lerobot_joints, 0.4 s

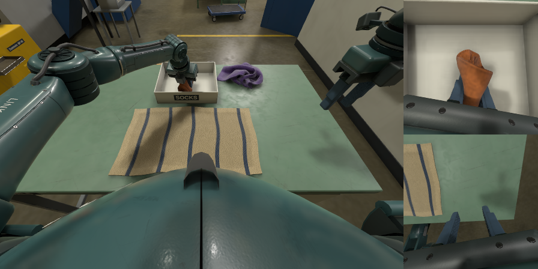R joints 110 73 -93 118 -77 101 37, 371 -318 1020, 1 0 -100, 17 -99 0, 45. L joints 85 8 -100 47 82 -58 29, 680 63 844, 39 -9 -92, -25 -97 -1, 20. Torso joints 348. Base. Head 0 54. Camera 102 0 1266, 58 0 -81, 0 -100 0
{"right_j1.pos": 110.4, "right_j2.pos": 72.7, "right_j3.pos": -92.5, "right_j4.pos": 118.4, "right_j5.pos": -76.8, "right_j6.pos": 101.4, "right_j7.pos": 37.0, "right_grip.pos": 41, "left_j1.pos": 84.9, "left_j2.pos": 7.9, "left_j3.pos": -100.1, "left_j4.pos": 46.8, "left_j5.pos": 82.0, "left_j6.pos": -57.7, "left_j7.pos": 28.6, "left_grip.pos": 19, "t1.pos": 347.9, "forward.pos": 0.0, "left.pos": 0.0, "turn_left.pos": 0.0, "pan.pos": -0.1, "tilt.pos": 54.4}

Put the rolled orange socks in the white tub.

{"right_j1.pos": 110.4, "right_j2.pos": 72.7, "right_j3.pos": -92.5, "right_j4.pos": 118.3, "right_j5.pos": -76.8, "right_j6.pos": 101.4, "right_j7.pos": 37.0, "right_grip.pos": 41, "left_j1.pos": 84.8, "left_j2.pos": 7.9, "left_j3.pos": -100.1, "left_j4.pos": 46.8, "left_j5.pos": 82.0, "left_j6.pos": -57.7, "left_j7.pos": 28.6, "left_grip.pos": 70, "t1.pos": 347.8, "forward.pos": 0.0, "left.pos": 0.0, "turn_left.pos": 0.0, "pan.pos": -0.1, "tilt.pos": 54.4}
